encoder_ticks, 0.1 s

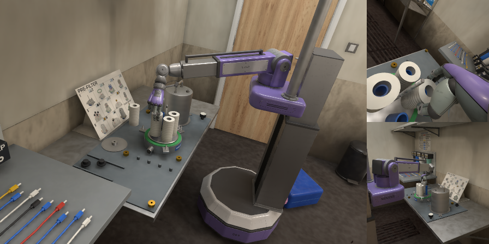R joints -24 81 164 35 -72 -82, 603 366 897, 1 -3 -100, -13 99 -3, 52, tips 14 13 122, 24 79 123, 6 80 123, -8 28 64, -17 31 57. Torso joints 706. Base. Camera 291 1534 1555, 13 -86 -49, -97 -22 14
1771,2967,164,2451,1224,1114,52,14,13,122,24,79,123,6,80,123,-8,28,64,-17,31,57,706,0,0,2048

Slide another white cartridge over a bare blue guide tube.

1770,2956,164,2451,1237,1107,37,17,43,113,23,62,121,6,62,118,-8,28,63,-16,31,58,706,0,0,2048
